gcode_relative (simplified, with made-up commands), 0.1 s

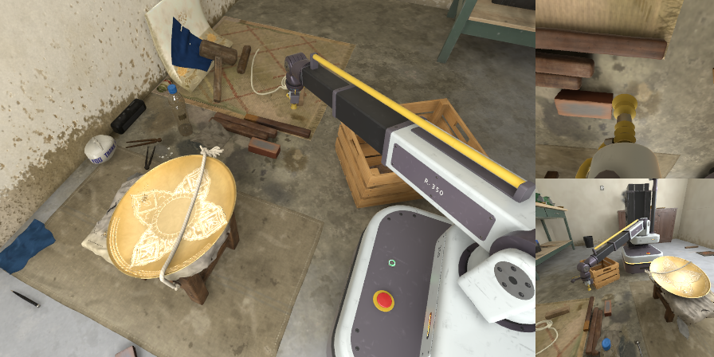R 659 -573 160, -1 0 -100, -93 -37 1, 40. Camera 362 324 1023, 24 -52 -82, -92 -40 -2

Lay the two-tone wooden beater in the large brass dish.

G91 G1 X19.3 Y-1.1 Z-8.9 A-0.2 B0.4 C-1.4 S40.0
